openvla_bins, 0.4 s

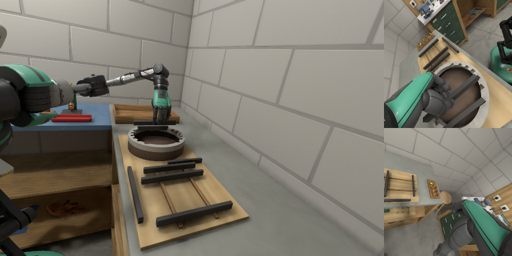R -279 -68 206, -15 93 33, 94 24 -24, 96, tips 15 -12 123, 21 106 124, 4 106 125, -13 107 122, -28 104 102. L -163 -32 817, -22 86 46, -29 -51 81, 7, tips 15 -35 124, 21 -58 126, 4 -57 125, -12 -55 122, -27 -55 109. Camera 1239, 15 -93 -33

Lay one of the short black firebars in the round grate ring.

128 128 128 128 128 128 255 128 128 128 128 128 128 128 128 128 128 128 128 128 128 128 121 134 142 129 129 130 0 128 128 128 128 128 128 128 128 128 128 128 128 128 128 128
